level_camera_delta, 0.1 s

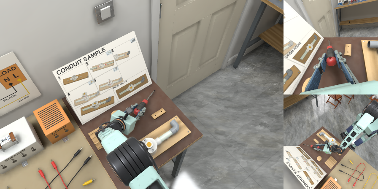R -38 1027 585, 42 54 72, 87 0 -50, 32. Camera 1082, -2 84 55, 100 2 0

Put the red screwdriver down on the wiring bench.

R495524492499500501495
